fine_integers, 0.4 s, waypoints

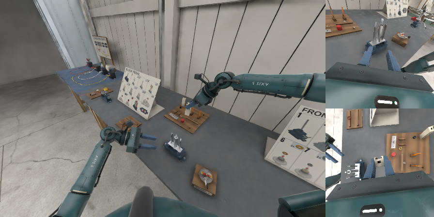R 563 -219 211, 39 44 -81, 77 -64 2, 23. L 439 -15 95, -9 -94 -34, -99 10 -2, 40. Base. Camera 115 -12 548, 79 -11 -60, -14 -99 0
56260,-21903,21143,-25118,-11813,-8229,2266,43943,-1480,9471,13624,-15289,9864,4017,0,0,0

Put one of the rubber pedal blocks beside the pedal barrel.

46385,-11440,21251,-26368,-9674,-8482,0,43947,-1478,9475,13632,-15293,9867,4017,5,0,0
